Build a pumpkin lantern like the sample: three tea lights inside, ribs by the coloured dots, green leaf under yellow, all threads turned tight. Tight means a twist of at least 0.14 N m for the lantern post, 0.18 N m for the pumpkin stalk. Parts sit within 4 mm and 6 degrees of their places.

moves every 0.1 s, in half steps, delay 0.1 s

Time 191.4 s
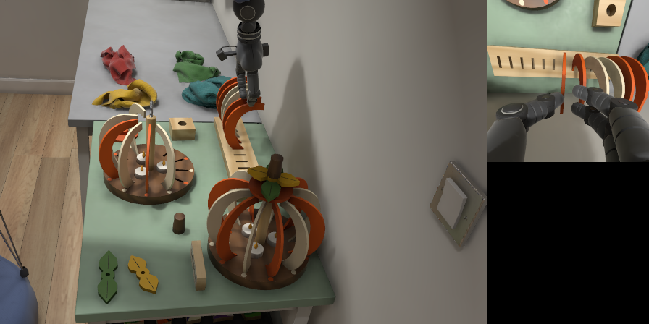C535 R524662554515598515481488597012t500482677i515516678m485517678e461531454

R499516492
R498520496
R498518498
R498510500
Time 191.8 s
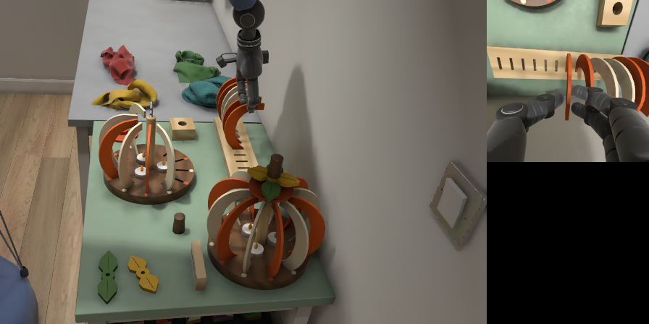C535 R525666553515598515481488597012t500482677i515516678m485517678e462533453

hold
hold
hold
R498498502t500506500i500496501m500496501
hold
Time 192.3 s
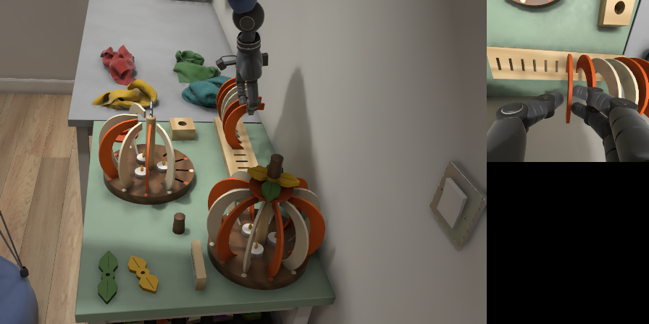C535 R525667552515598515481488597012t500482677i515516678m485517678e462534453

Rt500506500i500495500m500495500
Rt500506500i500494500m500494500
Rt500505498i500495498m500495498
Rt500514493i500488495m500488495
Rt500523487i500481491m500481491
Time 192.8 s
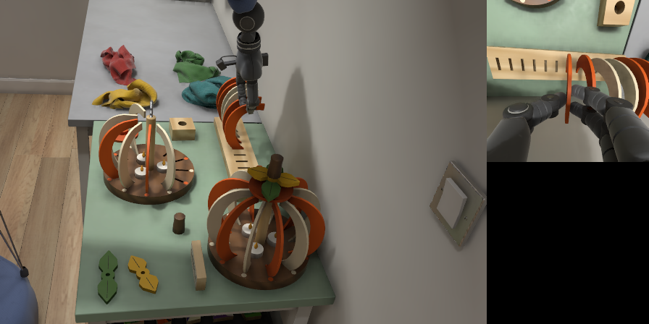C535 R525667552515598515481488597002t500488678i515513679m485513679e462534453

Rt500526485i500479490m500479490
R498496502i500478490m500479490
R498496504
R497494506
R495492505i500479490
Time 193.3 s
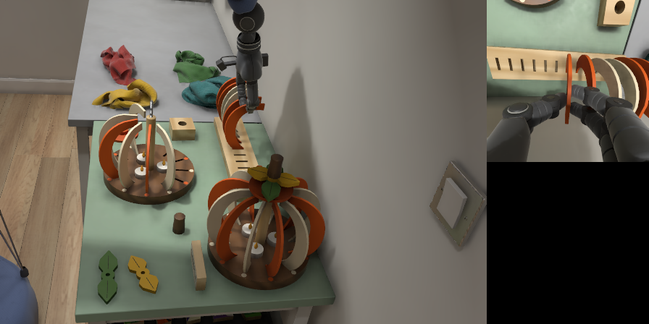C535 R525668553515598515481488597000t500489676i515512678m485511678e462535453

R496486503e497492508
R498474502
R498456498
R497442496
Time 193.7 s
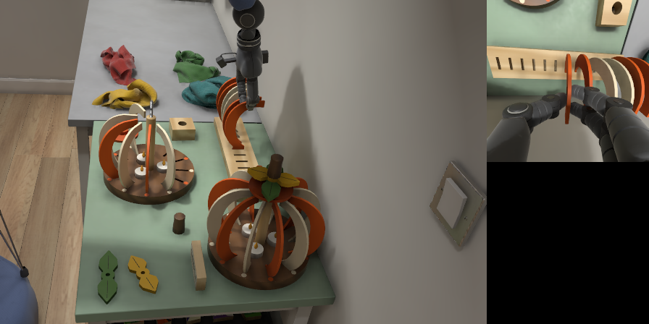C535 R525665553515598515481488597000t500489676i515512678m485511678e462532454

R485430494498502500500
R469424492498506500500e482456486
R447422486498512500500e477450473
R424426479498516502500e476452463
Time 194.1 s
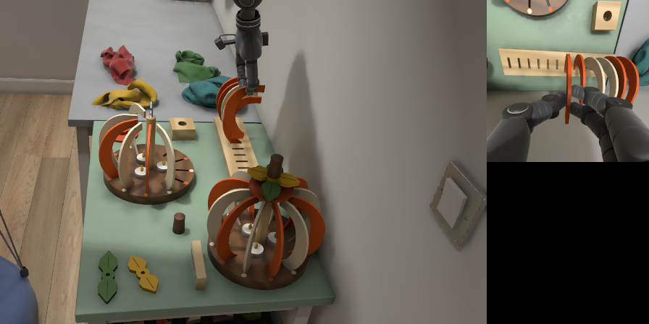C535 R522651552516598515483488598000t500489676i515512678m485511678e458524450

R407432473498520502500e475452459
R397436471496522502500e473452460
R393440471496522502500e470454464
R393440471496522502500e468456466
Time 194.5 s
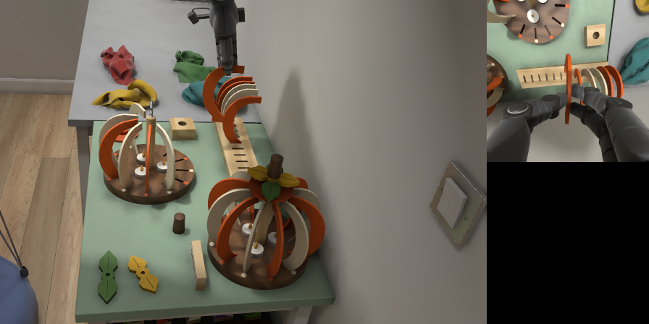C535 R504637546518598511497489599000t500489676i515512678m485511678e452512441

R391440469496524502500e468456468
R391440471496524503500e467456472
R391442471496524503500e467456476
R389446469496524503500e466458478
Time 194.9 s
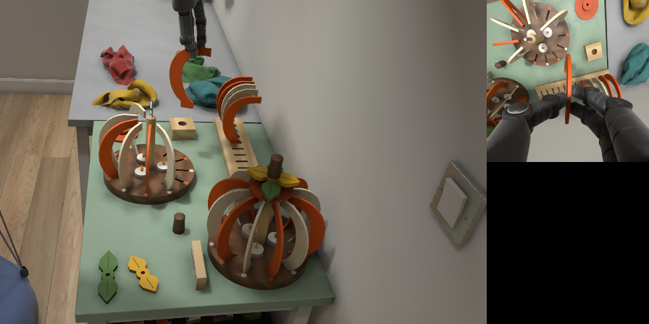C535 R481624539519598507513491599000t500489676i515512678m485511678e444501433

R391460471496522503500e470464480
R395478471496522503500e475472487
R406506475498522502500e491488495
R422538479498518504500e509510505
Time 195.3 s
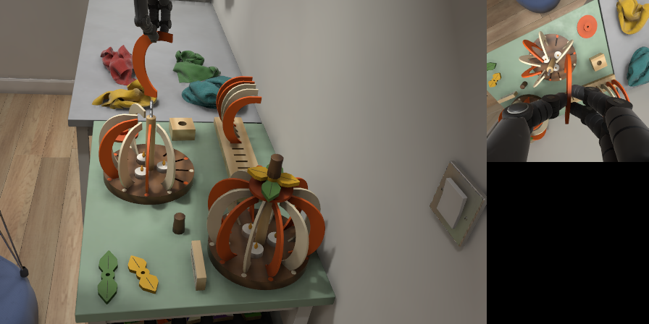C535 R459615532520598502530493595000t500489676i515512678m485511678e437492429

R443572485498512504500e528532517
R465598492498508502500e543552525
R480612498e553566531
R486620500500502502500e556576533
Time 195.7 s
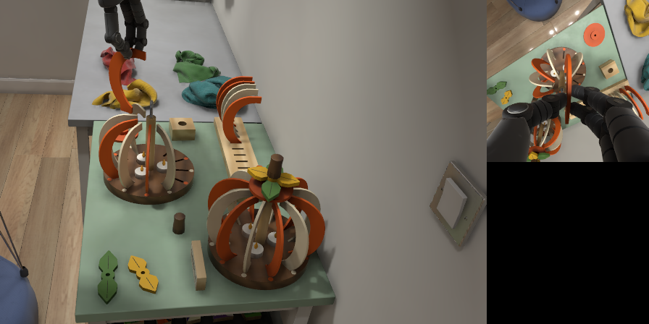C535 R447626528519598499539494592000t500489676i515512678m485511678e441497433

R488614499e553576531
R492598499e543570525
R494578501e534560518
R496552502
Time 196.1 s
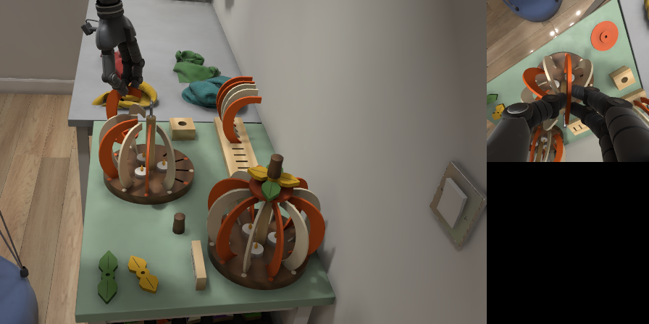C535 R445654528518598498540495591000t500489676i515512678m485511678e452512441

R496526502
R496510502
hold
hold
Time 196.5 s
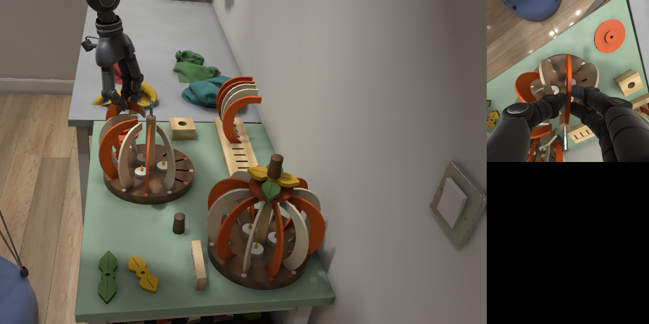C535 R444662528518598498540495591000t500489676i515512678m485511678e455518444

R500496502500502500500
hold
R500498504500502500500
R499500506
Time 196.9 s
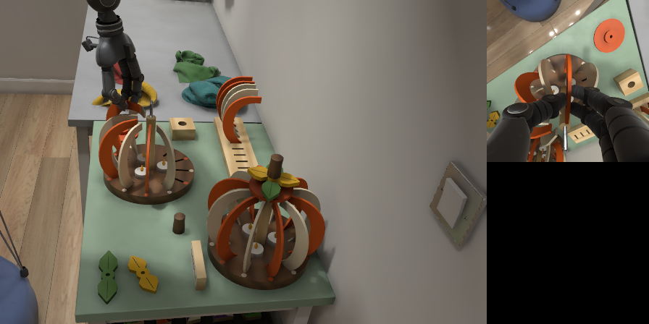C535 R444662528518598498541494591000t500489676i515512678m485511678e455518444

R498504504
R498508502
R498508502
R498508502
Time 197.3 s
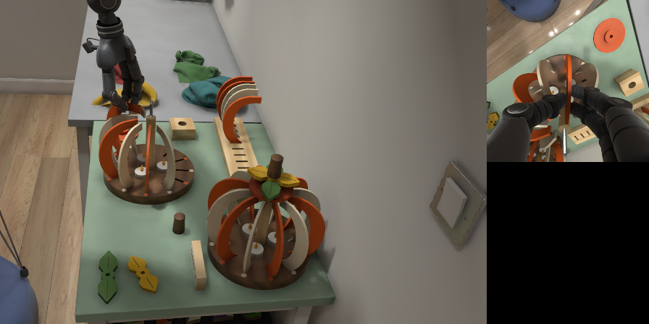C535 R444663528518598498541495591000t500489676i515512678m485511678e456519444

hold
hold
hold
R498504502
R498510502
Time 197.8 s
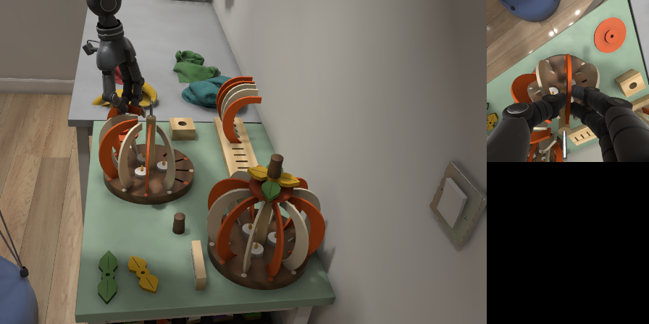C535 R444664528518598498541494591000t500489676i515512678m485511678e456520445

R498514502
R498512502
R498508502500502498500
hold
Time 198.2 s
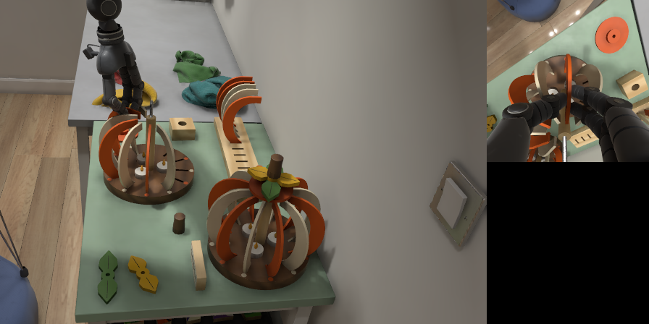C535 R444667528518598498541495591000t500489676i515512678m485511678e457522445

hold
hold
Rt500513494i500489495m500489495
Rt500499500i500499500m500499500
Rt500498500i500501500m500501500
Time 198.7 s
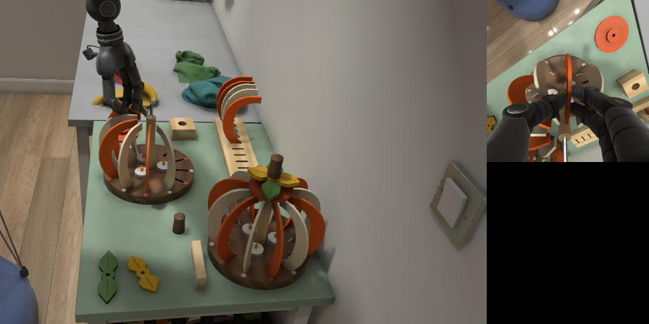C535 R444667528519598498542494590000t500490676i515512678m485512678e457523446

Rt500498500i500503500m500503500
Rt500497500i500504500m500504500
Rt500496500i500505500m500505500
Rt500495500i500503500
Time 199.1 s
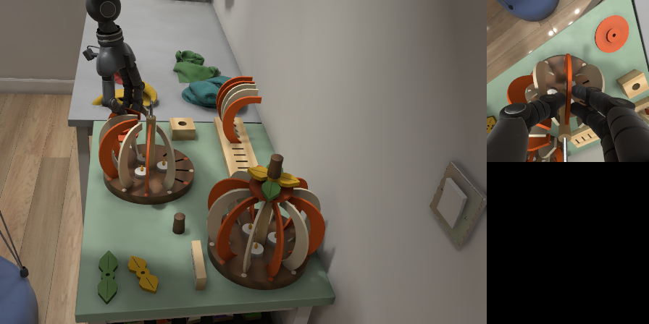C535 R445668528519598498542494590007t500486676i515515678m485514678e458523446

Rt500497500m500504500
Rm500504500
hold
R498496502
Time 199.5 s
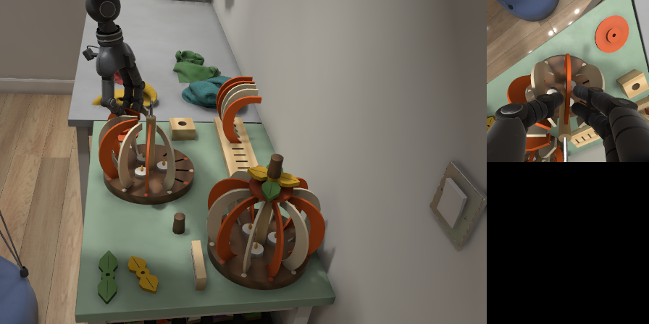C535 R444668528519598498542494590013t500482676i515517678m485517678e458523446

R498494500
R500486500m500502501
R504472498e490480485
R512456497500498500500m500499500e483468476
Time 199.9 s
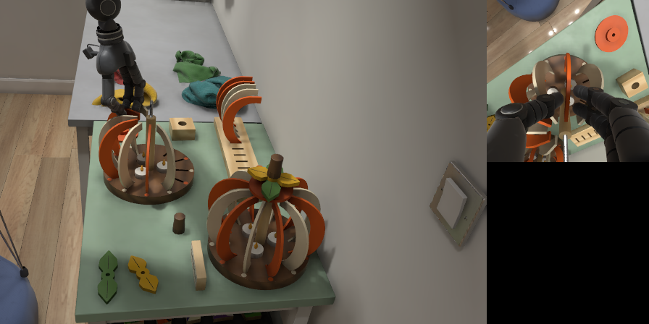C535 R445667528519598498542494590014t500482676i515517678m485519678e457522445

R520444498m500498500
R535442508500494500500
R554452519500488500500
R573466533500484500500m500499500e495494491
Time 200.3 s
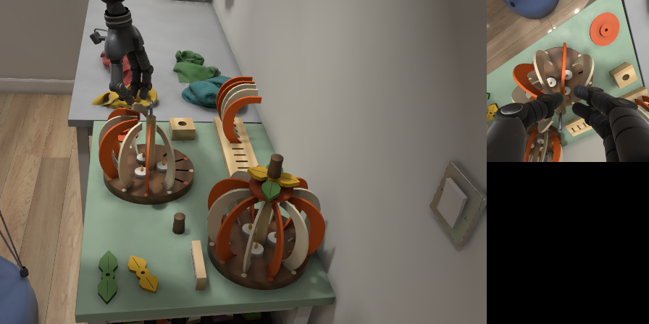C535 R451655529519598499539494592013t500482676i515517678m485518678e453515440

R589484545500480500500e503504506
R597496552500476498500e510516517
R600504556502474498500e514524520
R600506556502474498500e515526524
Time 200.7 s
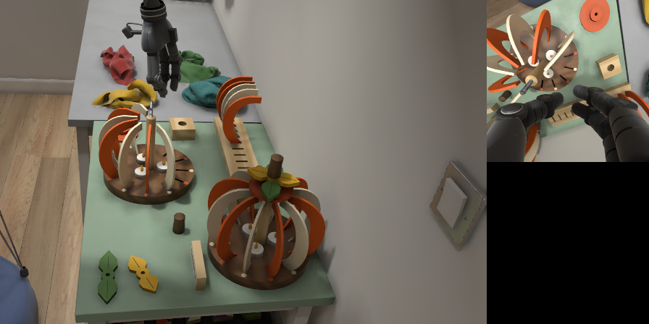C535 R471653538518598502524494597013t500482676i515517678m485517678e453515441

R604506555502474498500e517528530
R602510555502474498500e518530536
R604510557502474496500e517530542
R602510557502474496500e516532548
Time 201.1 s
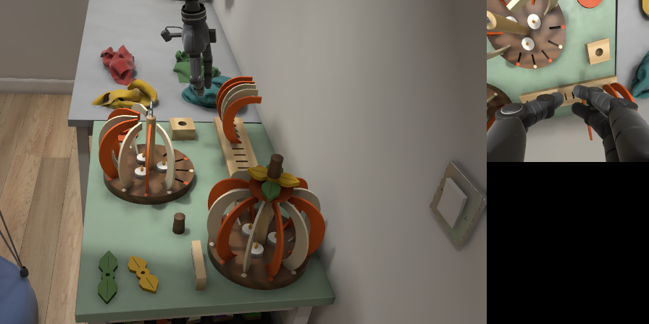C535 R493655549517598506505493600013t500482676i515517678m485517678e456519448

R600510556502476498500e514534550
R595510552502476498500e514534552
R579510544502480496500e510530548
R558506533502484496500e508524535
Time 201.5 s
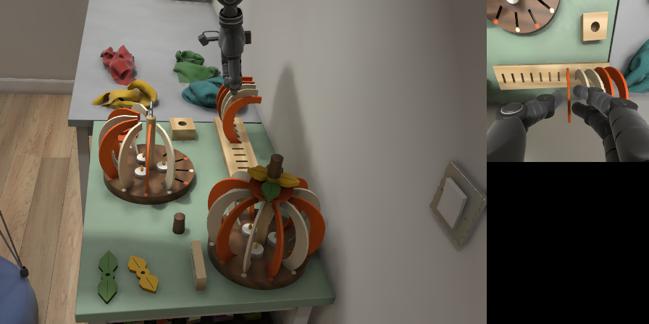C535 R512657559515598509489492599013t500482676i515517678m485517678e459525460

R538504523502490498500e507522527
R520502515502494498500
hold
R498498504500500498500
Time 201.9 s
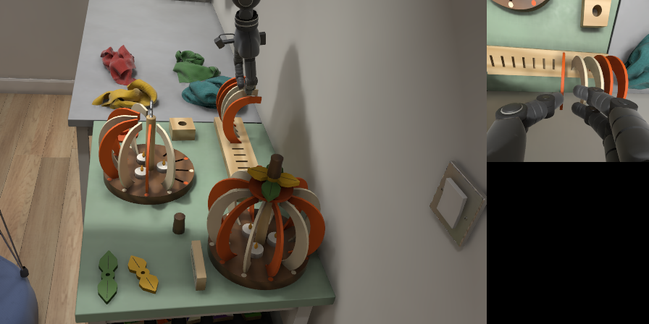C535 R522659564515598512481491598013t500482676i515517678m485517678e460528466

hold
R498498502
R498500500
R498506498
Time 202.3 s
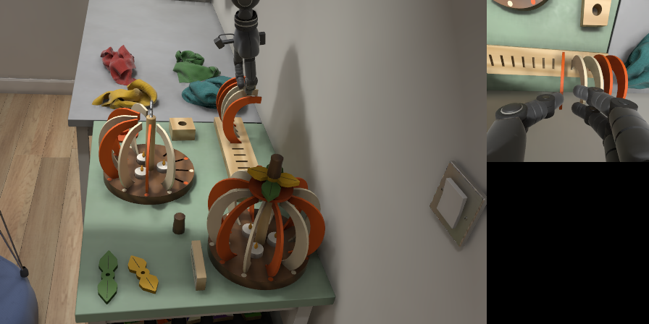C535 R522659565515598512481491598013t500482676i515517678m485517678e460528466

R499514494
R501520492
R501524492
R499524494
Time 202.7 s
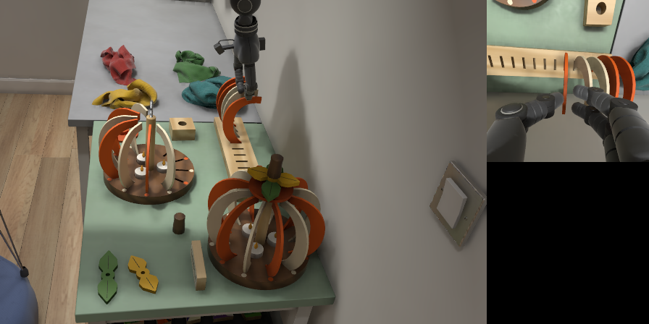C535 R523662563515598512481491598013t500482676i515517678m485517678e461530465

R498522496
R498516498
R498508498
hold
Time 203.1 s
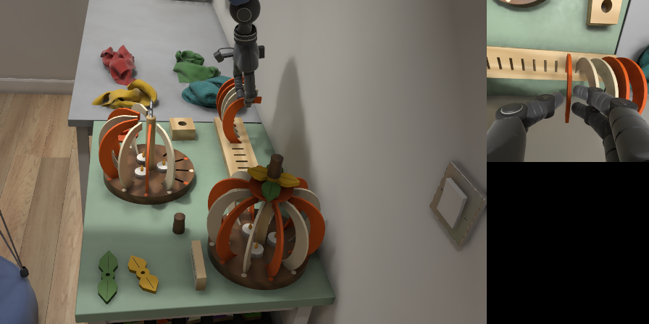C535 R523667562515598512481491598013t500482676i515517678m485517678e462534464

hold
hold
Rt500504500i500494500m500495500
hold
R498498504t500504500m500495500
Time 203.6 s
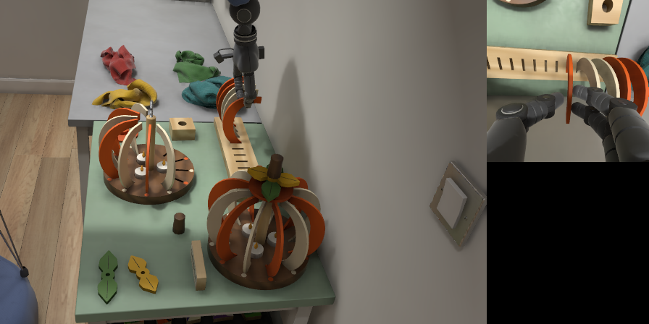C535 R523667562515598512481491598012t500482676i515517678m485517678e462534464

Rt500504500i500494500m500495500
Rt500499500i500494500m500495500
Rt500501500i500498500m500499500
Rt500510496i500493496m500493497
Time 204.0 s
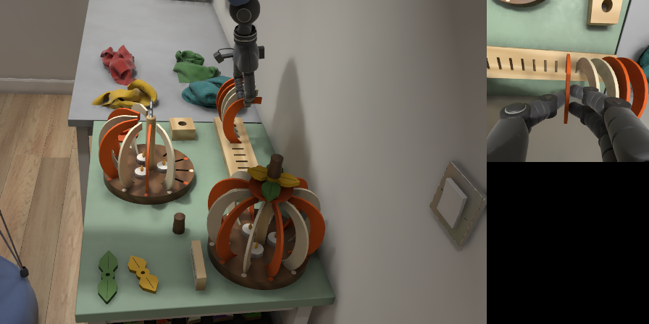C535 R523667562515598512481491598003t500485677i515510679m485511679e462534464

Rt500521490i500487493m500487494
Rt500527485i500480489m500481490
Rt500525486
Rt500525487i500480490m500481491
R498496502m500481491
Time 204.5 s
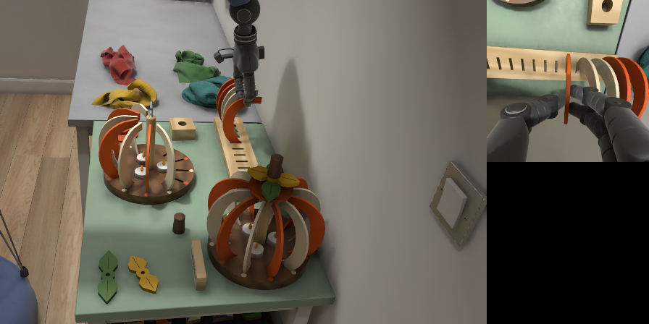C535 R523667562515598512481491598000t500488676i515510678m485510678e462534464

R498494504
R498492504
R496486503
R496474502e495488505
R496460498500498500500
